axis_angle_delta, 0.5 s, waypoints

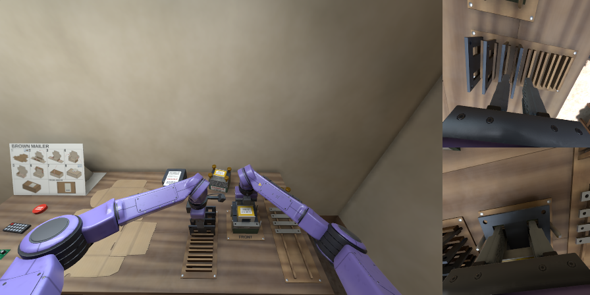R 565 -197 917, 0 -1 -100, -17 -99 1, 46. L 502 12 958, 0 0 -100, -99 17 0, 26. Base. Camera 138 -14 1565, 82 -13 -56, -16 -99 0

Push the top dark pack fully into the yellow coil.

right position: 2.7 -0.6 1.4; rotation: 1.00 -0.07 0.00 0.5
left position: 0.0 0.0 0.0
base: 0.0 0.0 0.0
